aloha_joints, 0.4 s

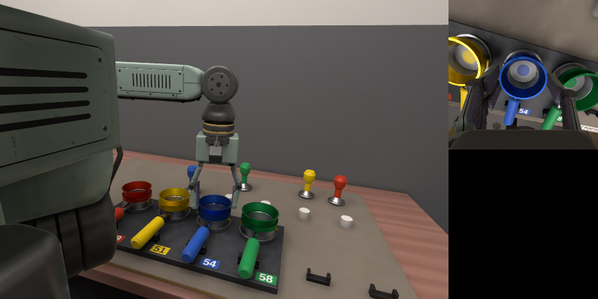R joints -59 109 71 133 64 90 86, 536 -75 85, 0 0 -100, 27 -96 0, 72. Torso joints 570. Base. Camera 78 -225 336, 92 27 -27, 30 -95 6
[-1.023, 1.894, 1.241, 2.329, 1.115, 1.574, 1.504, 0.60, 0.570, 0.000, 0.000, 0.000]

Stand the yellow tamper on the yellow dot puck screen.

[-1.022, 1.896, 1.237, 2.326, 1.110, 1.577, 1.505, 0.73, 0.569, 0.000, 0.000, 0.000]
